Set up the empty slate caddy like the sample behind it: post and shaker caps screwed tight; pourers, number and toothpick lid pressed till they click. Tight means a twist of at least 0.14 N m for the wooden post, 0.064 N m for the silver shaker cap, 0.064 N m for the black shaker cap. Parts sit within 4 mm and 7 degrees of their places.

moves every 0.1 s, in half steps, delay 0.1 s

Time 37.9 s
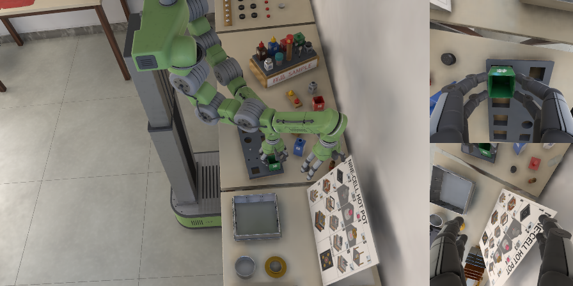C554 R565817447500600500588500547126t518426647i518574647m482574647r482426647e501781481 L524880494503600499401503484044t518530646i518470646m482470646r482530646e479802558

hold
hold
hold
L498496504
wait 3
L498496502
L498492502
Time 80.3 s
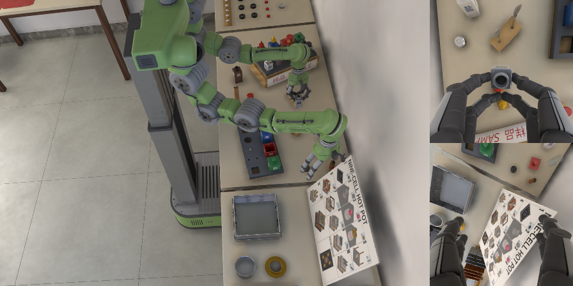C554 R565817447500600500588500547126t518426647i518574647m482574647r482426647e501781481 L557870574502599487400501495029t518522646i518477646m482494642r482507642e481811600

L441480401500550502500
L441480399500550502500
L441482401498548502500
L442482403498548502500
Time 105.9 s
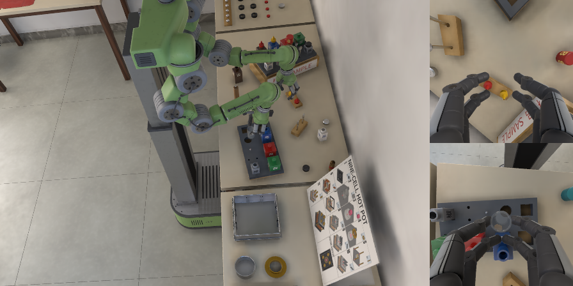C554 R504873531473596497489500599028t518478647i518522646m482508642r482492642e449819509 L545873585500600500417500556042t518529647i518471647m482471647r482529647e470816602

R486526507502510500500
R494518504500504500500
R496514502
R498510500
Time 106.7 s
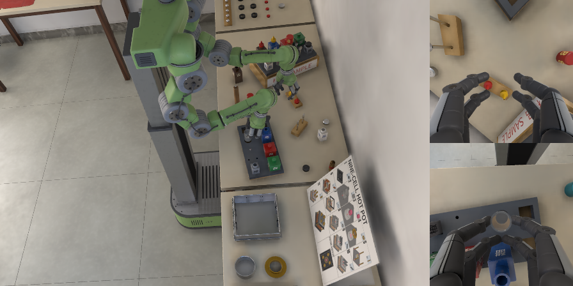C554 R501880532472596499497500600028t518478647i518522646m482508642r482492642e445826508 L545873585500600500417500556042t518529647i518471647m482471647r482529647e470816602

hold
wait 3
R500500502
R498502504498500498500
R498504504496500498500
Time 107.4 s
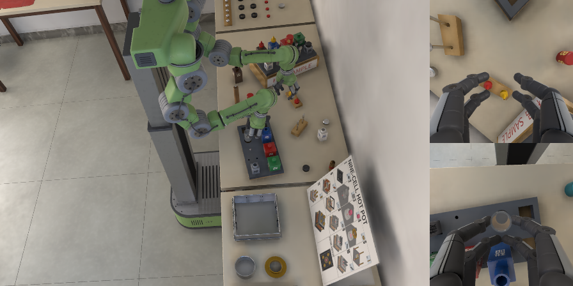C554 R501880532472596499497500600028t518478647i518522646m482508642r482492642e446826508 L545873585500600500417500556042t518529647i518471647m482471647r482529647e470816602

R498508502
R498510500e500500500
R498510500e498500500
R498510500e498502500
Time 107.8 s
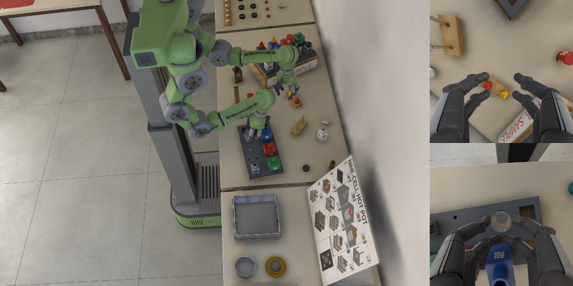C554 R501882532473596497497502600028t518478647i518522646m482508642r482492642e445827508 L545873585500600500417500556042t518529647i518471647m482471647r482529647e470816602

R498512500e500504500
R500510500
R498510500
R498510500
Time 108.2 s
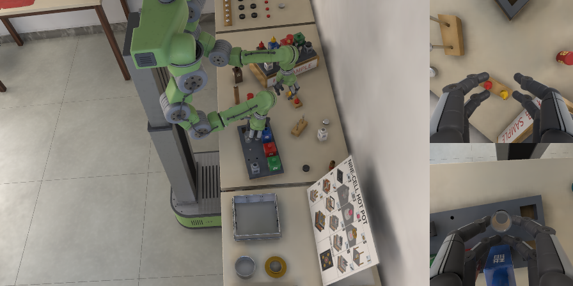C554 R501885532473596497497502600028t518478647i518522646m482508642r482492642e445827508 L545873585500600500417500556042t518529647i518471647m482471647r482529647e470816602

R498510500
R498508500
hold
Rt500512496i500485496
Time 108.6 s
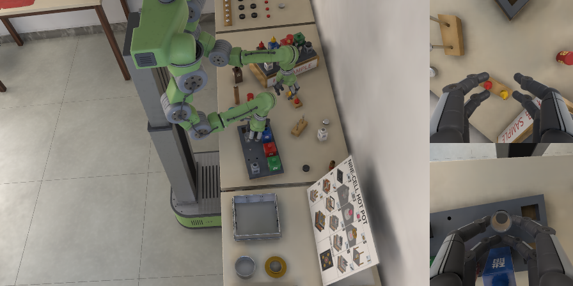C554 R501887532473596497497502600028t519478647i518522646m482508642r482492642e445828508 L545873585500600500417500556042t518529647i518471647m482471647r482529647e470816602

hold
Rt500510496i500486496
Rt500505498i500494498
R500500500500498500500t500499500i500500499
Rt500499500i500501500m500501500r500499500
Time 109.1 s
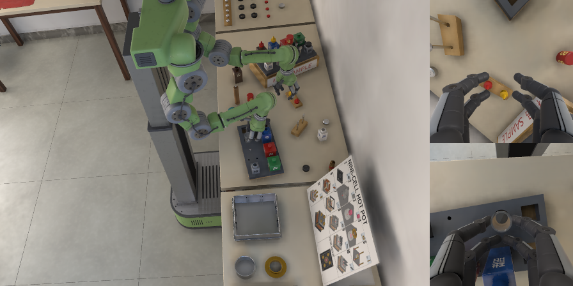C554 R501887532473596498497502600028t519478646i518523647m482508642r482492642e445828508 L545873585500600500417500556042t518529647i518471647m482471647r482529647e470816602

Rt500498500i500501500m500502500r500498500
R498488500t500498500i500502500m500503500r500497500
R498472500t500496500i500504500m500505501r500495501
R504458498500498498500t500494500i500506500m500514503r500486503
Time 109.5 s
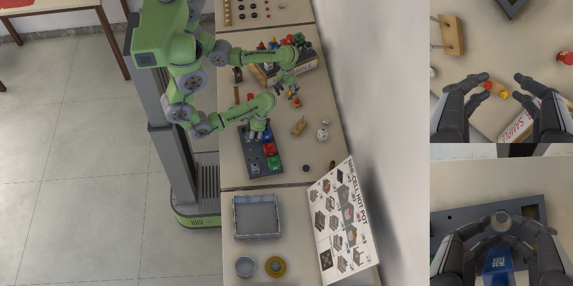C554 R501886532473596497496502600033t519476647i518524646m482510642r482491642e446828508 L545873585500600500417500556042t518529647i518471647m482471647r482529647e470816602

R512450495500494498500t500496500i500504500m500515504r500484504
R529436487500484500500m500513503r500486503
R547424480500474500500m500508502
R561434475500468498500r500496501
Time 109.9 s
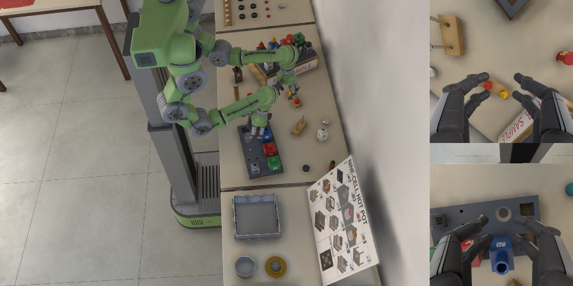C554 R505875531474596496491502600042t519471647i518529646m482524646r482476645e448822509 L545873585500600500417500556042t518529647i518471647m482471647r482529647e470816602

R567456471500464496500
R578480468502458496500m500502500r500498501
R588500464502454496500
R596510460502450494500m500501500r500499500
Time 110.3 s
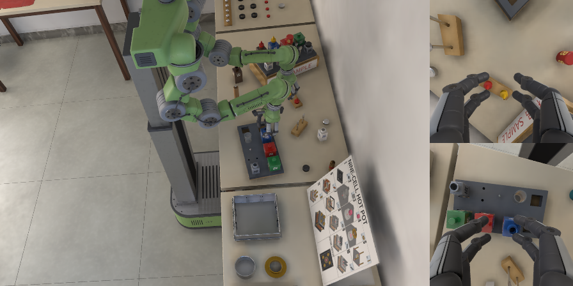C554 R519866524477597491465501594043t519471647i518529646m482528646r482472646e459813512 L545873585500600500417500556042t518529647i518471647m482471647r482529647e470816602

R600514459502448494500
R598514458502448494500
R598514458502448494500
R598514458504448494500
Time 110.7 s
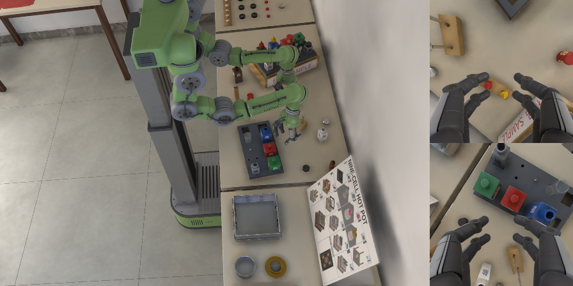C554 R543869514485598485429500571043t519471647i518529646m482529646r482471647e478813513 L545873585500600500417500556042t518529647i518471647m482471647r482529647e470816602

R598514458504448494500
R600514457504448494500
R600516459504446494500
R600516459504446494500
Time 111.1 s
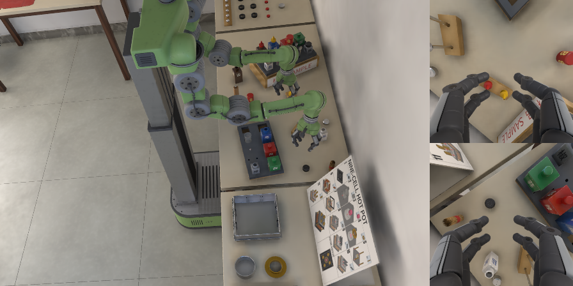C554 R562872506491598484410499543043t519471647i518529646m482529646r482471647e490811512 L545873585500600500417500556042t518529647i518471647m482471647r482529647e470816602

R600514459506448496500
R586512464506456496500
R567512473504464496500
R541510484502478496500
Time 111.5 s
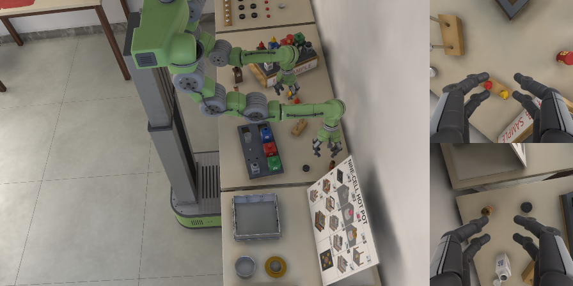C554 R583875497497599486400498508043t519471647i518529646m482529646r482471647e507803508 L545873585500600500417500556042t518529647i518471647m482471647r482529647e470816602

R518504495500490496500
R502506500
R498508502
R496510502
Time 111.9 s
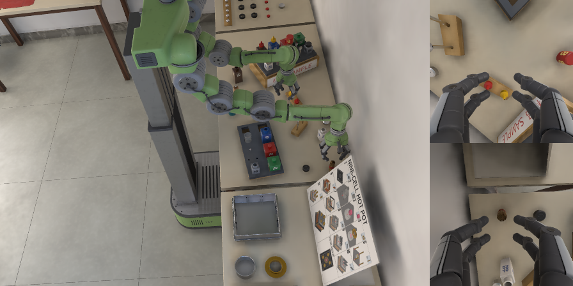C554 R589878494500599486400500497043t519471647i518529646m482529646r482471647e513800506 L545873585500600500417500556042t518529647i518471647m482471647r482529647e469816602

R498506502
hold
R498500500
hold
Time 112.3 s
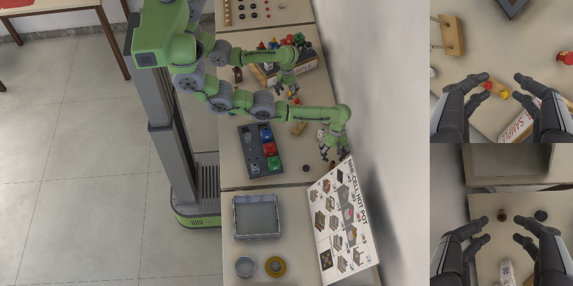C554 R589879494500599486400500497043t519471647i518529646m482529646r482471647e513801506 L545873585500600500417500556042t518529647i518471647m482471647r482529647e470816602

hold
hold
hold
R496514500t500501500i500499500m500499500r500501500
R496528500t500505500i500495500m500496500r500504500
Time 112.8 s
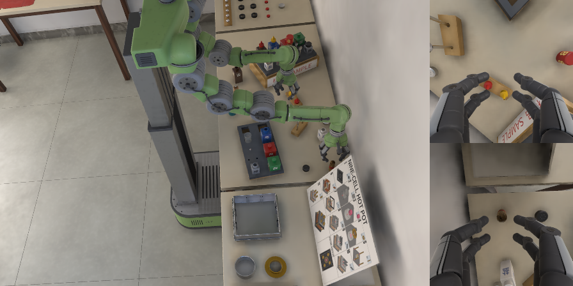C554 R589879494500599486400500497043t519471647i518529646m482529646r482471647e513801506 L545873585500600500417500556042t518529647i518471647m482471647r482529647e470816602

R496526500
R498516502t500503499i500496499m500496499r500504499
R496508502t500506498i500491498m500490498r500510498
Rt500500501i500499500m500499500r500501500
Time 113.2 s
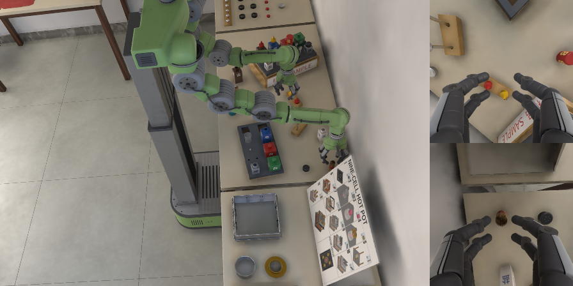C554 R589885494500599486400500497033t519476646i518525646m482525646r482475646e514801506 L545873585500600500417500556042t518529647i518471647m482471647r482529647e470816602

R496498500t500499501i500501501
hold
Rt500503500i500499501m500499501r500502501
Rt500509499i500492500m500492500r500508500
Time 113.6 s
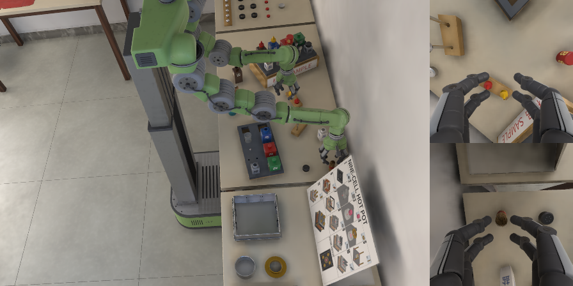C554 R589885494500599486400500497032t519476647i518524646m482523646r482476646e514801506 L545873585500600500417500556042t518529647i518471647m482471647r482529647e470816602

Rt500512500i500488500m500489500r500512500
Rt500503499i500495499m500495499r500505499
Rt500505498i500491496m500492497r500508497
Rt500508496i500486494m500490495r500509495
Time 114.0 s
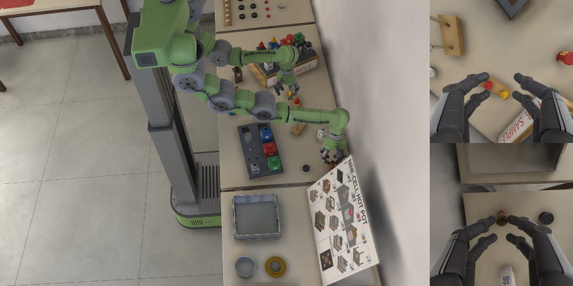C554 R589885494500599486400500497019t519483647i518518647m482515646r482485646e514801506 L545873585500600500417500556042t518529647i518471647m482471647r482529647e470816602

Ri500488495
R498494502t500510497i500488496m500494498r500506498
R496490502
R488482505500504500500
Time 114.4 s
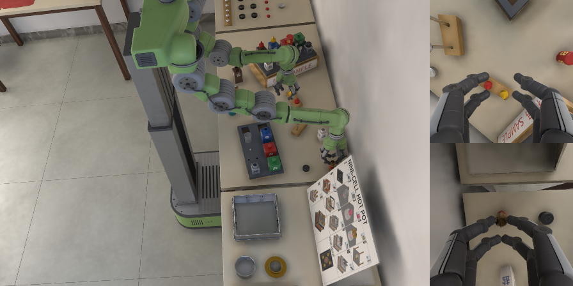C554 R589885494500599486400500497017t519483646i518517646m482507642r482493642e514801506 L545873585500600500417500556042t518529647i518471647m482471647r482529647e470816602

R476476509500510500500i500487496
R451472520500520500500
R428468531500528500500
R418468536500534500500
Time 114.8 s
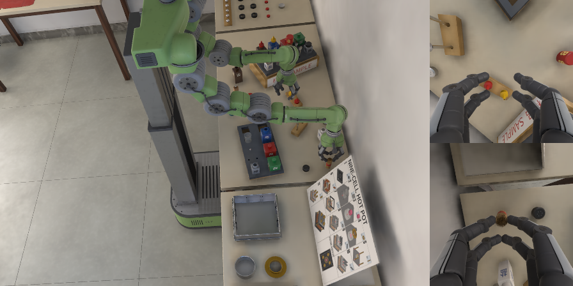C554 R584880496500599486400500505017t519484646i518517646m482507643r482493643e507805507 L545873585500600500417500556042t518529647i518471647m482471647r482529647e470816602

R414470536500536500500
R414472536500536502500
R416472536500536504500
R416470536500536502500
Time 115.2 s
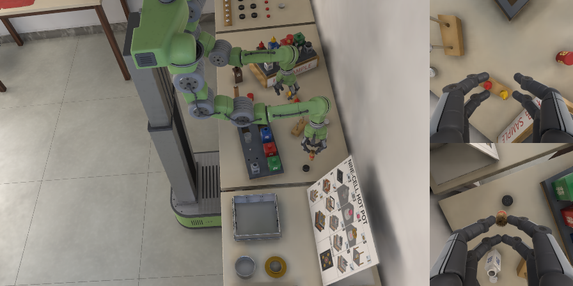C554 R566874504497599487405502530017t519484646i518517646m482507643r482493643e490813510 L545873585500600500417500556042t518529647i518471647m482471647r482529647e470816602

R414472538500536502500
R414472538500536502500
R416472536502536502500
R416472536502536502500
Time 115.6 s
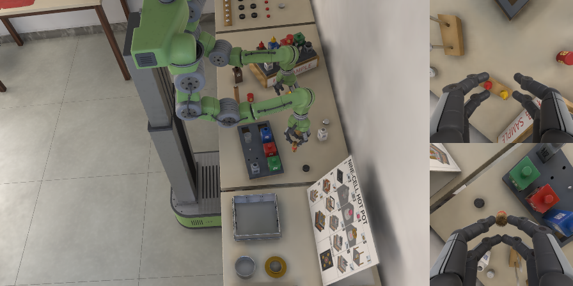C554 R546867513494599488417502556017t519484646i518517646m482507643r482493643e472815512 L545873585500600500417500556042t518529647i518471647m482471647r482529647e470816602

R416472536500536504500
R416474536500536504500e440484497 Le502502500
R416478536500536502500
R414484536500536502500
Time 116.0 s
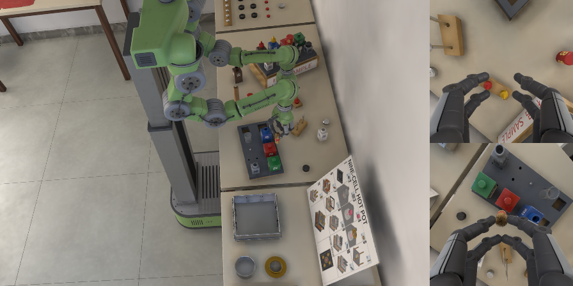C554 R531862520491599490432501574017t519484646i518517646m482507643r482493643e462814512 L545873585500600500417500556042t518529647i518471647m482471647r482529647e470817602

R414490536502536502500
R414498536502538502500
R416506534500536502500
R429518529500530502500
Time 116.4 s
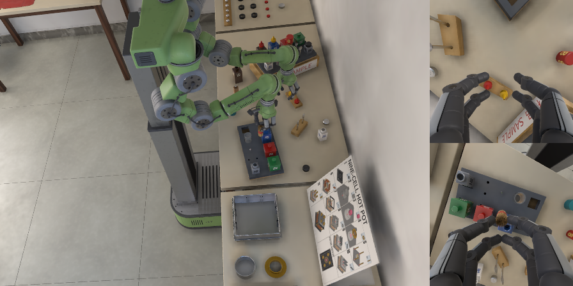C554 R513859528489599494454501589017t519484646i518517646m482507643r482493643e448814509 L545873585500600500417500556042t518529647i518471647m482471647r482529647e470817602

R445522523500524502500
R467518515502514502500
R486512505502506502500
R494512502
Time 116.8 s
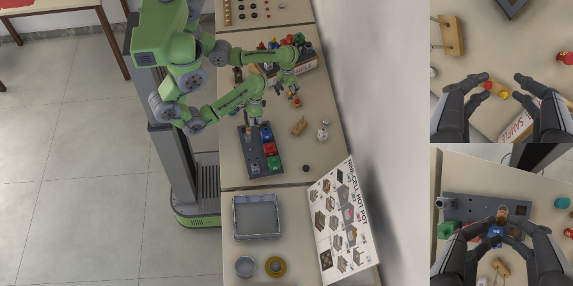C554 R501863533488599496471500596017t519484646i518517646m482507643r482493643e440818505 L545873585500600500417500556042t518529647i518471647m482471647r482529647e470817602

R496514502
R498512500
R498510500
R498506500
